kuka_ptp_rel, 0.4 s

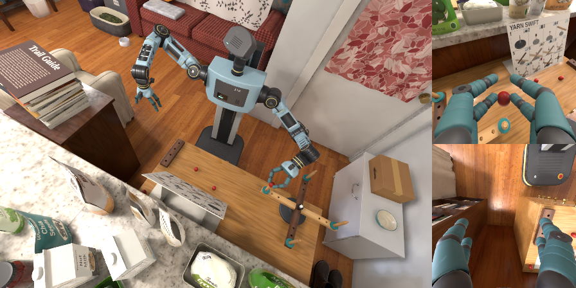R joints 35 119 -29 122 115 -85 -75, 322 -426 931, 0 0 -100, 0 100 0, 112, tips 19 -66 131, 19 66 131, -19 66 131, -19 -66 131. L joints 11 54 20 109 84 -76 68, 529 366 963, 69 -46 -56, -55 -84 1, 18, tips 19 17 131, 19 -17 131, -19 -18 131, -19 18 131. Torso joints 567. Base. Camera 984 130 1831, -53 -9 -84, -35 93 12

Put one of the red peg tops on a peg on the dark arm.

L: PTP_REL {A1 17.00, A2 5.34, A3 -13.41, A4 -12.45, A5 -9.14, A6 3.97, A7 9.71}
L: SET_middle({middle_x 0.0, middle_y 1.0, middle_z -0.2})
L: SET_ring({ring_x 0.0, ring_y -1.2, ring_z -0.2})
